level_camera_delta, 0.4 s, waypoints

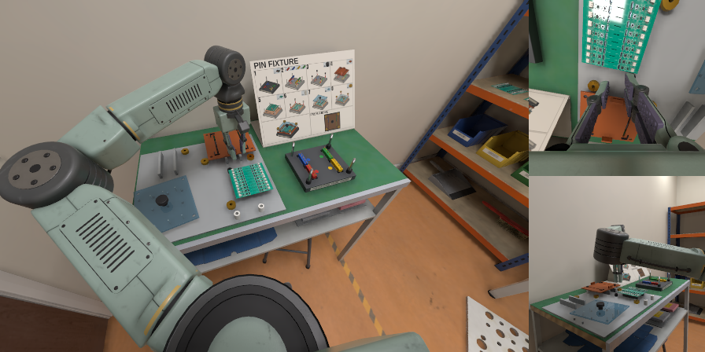R -86 407 477, 1 100 1, -87 1 -49, 25. Base. Camera 503, 0 74 67, 100 0 0

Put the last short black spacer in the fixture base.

R467535491500531500500 B500500500
